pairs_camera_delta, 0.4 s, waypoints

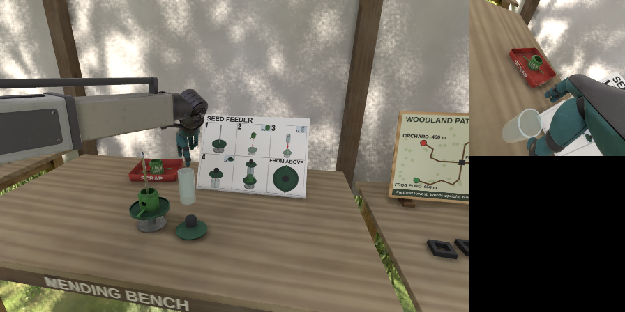R -170 6 921, 1 93 36, -35 -34 87, 77, tips 15 2 122, 24 93 122, 6 93 123, -9 31 79, -18 32 70. Base. Camera 507, -1 -93 -36

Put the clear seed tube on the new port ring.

position x=-1 y=+43 z=+17 grip=+1 thumb thumb_x=+0 thumb_y=+0 thumb_z=+0 index index_x=+0 index_y=+0 index_z=+0 middle middle_x=+0 middle_y=+0 middle_z=+0 ring ring_x=+0 ring_y=+0 ring_z=-1 little little_x=+0 little_y=+0 little_z=+1 | base forward=+0 left=+0 turn_left=+0.0
